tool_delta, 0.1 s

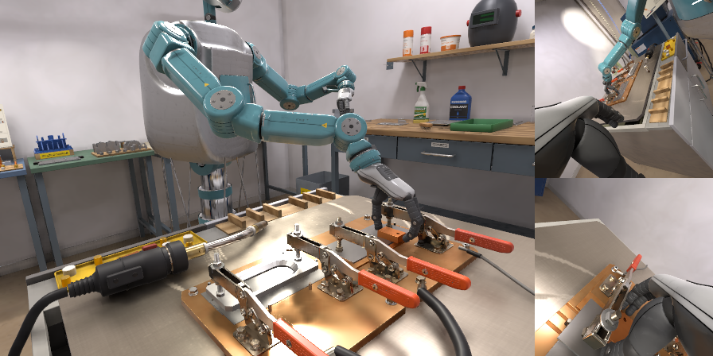R 245 283 636, 0 100 0, 60 0 -80, 55, tips 15 12 125, 22 82 125, 4 82 126. L 286 115 1279, -3 98 -17, 16 18 97, 96, tips 15 12 123, 21 -106 124, 4 -106 125. Base. Camera 1119, -1 24 97, 100 6 0

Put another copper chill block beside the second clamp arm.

R500500500500500500504t500498500i500502500m500502500 L500500500
